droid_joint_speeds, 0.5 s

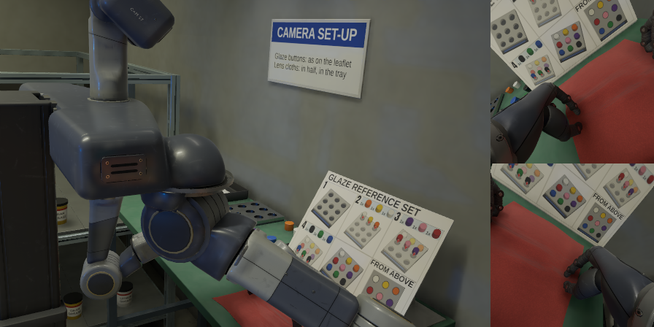R joints 48 66 -115 116 19 -72 90, 425 -110 16, 1 8 -100, 100 -5 1, 25, tips 16 31 125, 24 51 126, 6 90 125, -10 40 66, -21 39 60. L joints 25 2 -44 114 -5 -77 17, 435 96 16, 1 -8 -100, -100 4 -1, 31, tips 15 -22 124, 23 -48 124, 6 -87 125, -10 -40 66, -21 -39 59. Torso joints 605. Base. Camera -183 -779 627, 52 82 -26, 85 -52 6

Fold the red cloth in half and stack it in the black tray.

[0.02, -0.01, -0.02, 0.04, -0.03, -0.02, 0.02, 0.85, -0.001, 0.013, -0.001, 0.000, -0.003, -0.001, 0.000, 0.003, 0.000, 0.000, 0.000, 0.000, 0.000, 0.000, 0.000, 0.00, -0.06, 0.01, 0.04, -0.03, 0.00, -0.02, 1.00, 0.003, -0.038, -0.014, -0.005, 0.016, -0.007, 0.000, 0.032, -0.005, 0.000, 0.000, -0.004, 0.002, 0.000, -0.004, 0.000, 0.000, 0.000, 0.000]
